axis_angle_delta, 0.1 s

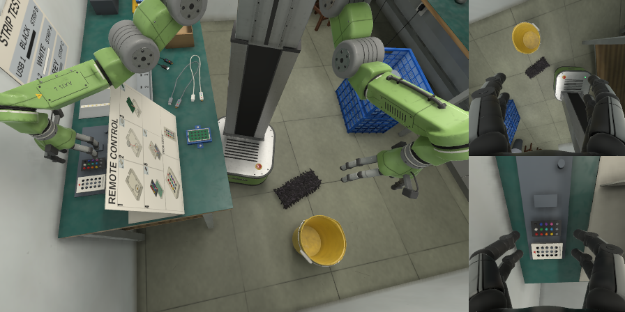R 453 -574 890, 0 0 -100, -29 96 0, 85, tips 18 -51 146, 18 51 147, -18 51 147, -18 -51 147. L 430 342 1016, 0 0 -100, 0 -100 0, 126, tips 18 74 147, 18 -74 147, -18 -74 147, -18 74 147. Base. Camera 679 -68 1584, -40 2 -92, -13 99 8

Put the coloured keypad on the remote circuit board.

right position: 0.0 -0.1 -4.3; rotation: -0.37 -0.92 -0.10 0.4; gripper: 8.6; thumb: 0.0 0.0 0.0; index: 0.0 0.0 0.0; middle: 0.0 0.0 0.0; ring: 0.0 0.0 0.0
left position: 0.2 0.0 -0.1
base: 0.0 0.0 0.0
